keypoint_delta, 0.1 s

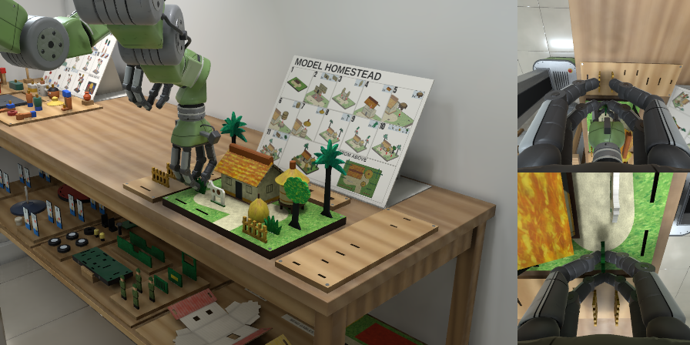R -145 507 1277, 0 100 0, -72 0 -69, 0, tips 19 -8 146, 18 7 146, -18 5 146, -18 -4 145. L -253 348 1375, 0 100 0, 73 0 69, 13, tips 18 14 146, 18 -14 146, -18 -15 146, -18 14 147. Base. Camera 535, 0 35 93, 100 0 0

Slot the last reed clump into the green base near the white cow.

R500500500503501503497501497t500499500i500501500m500501500r500499500 L500500500503500503497500497t500499500i500500500m500500500r500500500 B500500500
